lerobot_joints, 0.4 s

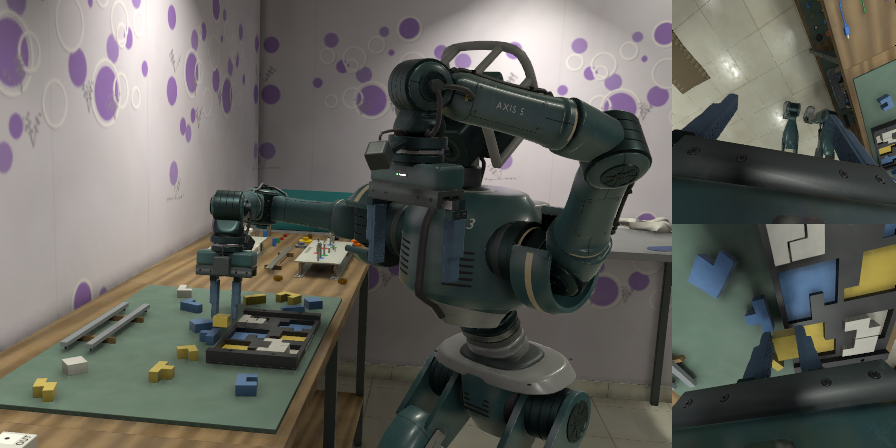R joints 89 78 -79 124 -86 91 4, 373 -314 75, 9 7 -99, -67 75 0, 28. L joints 142 33 -131 66 130 -101 22, 501 293 306, 0 0 -100, 0 -100 0, 110. Torso joints 263. Base. Camera 1152 890 499, -65 -74 -17, -75 66 3
{"right_j1.pos": 88.6, "right_j2.pos": 78.0, "right_j3.pos": -79.5, "right_j4.pos": 123.5, "right_j5.pos": -85.9, "right_j6.pos": 91.3, "right_j7.pos": 3.9, "right_grip.pos": 26, "left_j1.pos": 142.2, "left_j2.pos": 33.1, "left_j3.pos": -130.8, "left_j4.pos": 66.2, "left_j5.pos": 130.4, "left_j6.pos": -101.5, "left_j7.pos": 21.6, "left_grip.pos": 100, "t1.pos": 263.3, "forward.pos": 0.0, "left.pos": 0.0, "turn_left.pos": 0.0}

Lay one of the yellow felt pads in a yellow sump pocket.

{"right_j1.pos": 90.1, "right_j2.pos": 67.2, "right_j3.pos": -81.6, "right_j4.pos": 127.9, "right_j5.pos": -87.8, "right_j6.pos": 88.7, "right_j7.pos": 20.4, "right_grip.pos": 22, "left_j1.pos": 142.4, "left_j2.pos": 32.9, "left_j3.pos": -131.1, "left_j4.pos": 66.1, "left_j5.pos": 130.7, "left_j6.pos": -101.5, "left_j7.pos": 21.4, "left_grip.pos": 100, "t1.pos": 262.3, "forward.pos": 0.1, "left.pos": 0.0, "turn_left.pos": 0.0}
